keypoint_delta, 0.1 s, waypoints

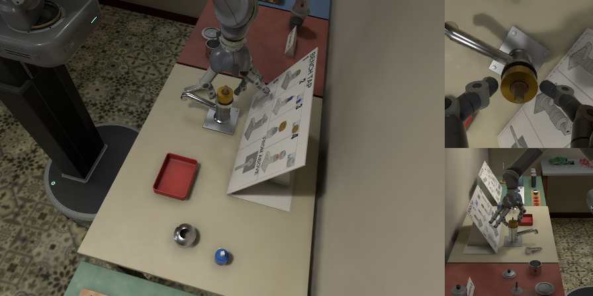R 61 647 627, 0 100 0, 97 0 26, 58, tips 0 -41 176, 30 124 158, 0 40 178, -30 125 157. Camera 786, 7 84 54, 100 -8 0

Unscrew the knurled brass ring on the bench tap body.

R500500501502500556500500442t500500500i500501500m500500500r500500500
